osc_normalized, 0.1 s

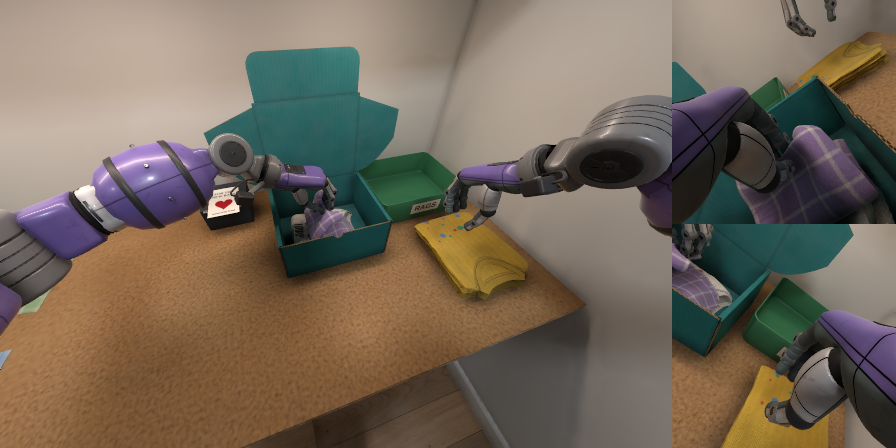R 499 -242 163, 1 1 -100, 95 33 1, 32, tips 15 24 124, 21 70 125, 4 71 125, -13 71 122. L 575 31 110, 9 -29 -95, -29 91 -30, 0, tips 15 -43 122, 21 -58 125, 4 -58 125, -12 -54 122. Base. Head 0 46. Camera 186 0 464, 70 0 -72, 0 -100 0

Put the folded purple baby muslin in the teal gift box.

[0.000, 0.000, 0.000, 0.000, 0.000, 0.000, 0.34, 0.000, 0.000, 0.000, 0.000, 0.000, 0.000, 0.000, 0.000, 0.000, 0.000, 0.000, 0.000, 0.009, -0.049, -0.028, -0.002, -0.003, 0.006, 1.00, 0.000, 0.000, 0.000, 0.000, 0.000, 0.000, 0.000, 0.000, 0.000, 0.000, 0.000, 0.000, 0.000, 0.000, 0.000, 0.000, 0.000]
